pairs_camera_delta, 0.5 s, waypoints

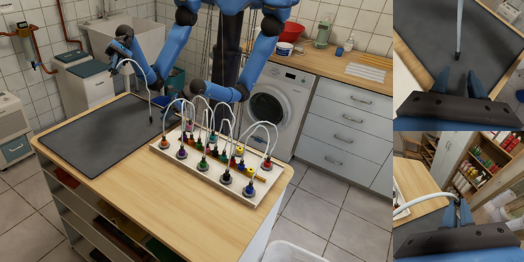R -321 -239 1110, -5 83 -56, -68 -44 -58, 13. L -158 -78 1379, -74 56 37, -6 -60 79, 44. Base. Camera 820, 5 -80 -60

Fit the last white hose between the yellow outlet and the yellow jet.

R: position x=+0 y=+0 z=+0 grip=-13 | L: position x=-49 y=+15 z=-3 rotation rx=+2.5 ry=+1.0 rz=-1.1 grip=-18 | base forward=+0 left=+0 turn_left=+0.0
